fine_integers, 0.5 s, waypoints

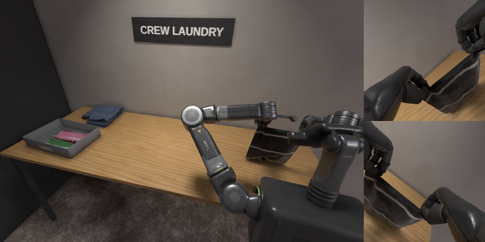R 497 -79 284, 30 7 -95, 94 13 31, 0, tips 14 52 119, 17 60 126, 4 55 124, -13 51 122, -27 53 109. L 498 96 284, 30 -7 -95, -94 14 -30, 0, tips 13 -50 120, 21 -55 126, 3 -57 126, -12 -49 122, -27 -51 110. Base. Camera -339 292 733, 83 25 -50, 30 -95 2
49704,-7903,28397,19199,22192,3758,0,1445,5238,11887,1664,5959,12579,364,5495,12435,-1258,5121,12194,-2711,5314,10938,49752,9637,28378,-19160,22241,-3681,0,1275,-5044,11966,2130,-5513,12603,296,-5733,12592,-1205,-4885,12189,-2730,-5069,10967,0,0,0

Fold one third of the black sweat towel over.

48058,-8006,31597,19068,22075,3910,0,1892,7098,10799,1935,3822,11683,417,4772,12137,-1259,5200,12195,-2793,5401,10939,48045,9725,31778,-19064,22133,-3952,0,1882,-7059,10798,1961,-3567,11665,436,-4604,12062,-1205,-4878,12189,-2720,-5065,10967,2,-36,-1
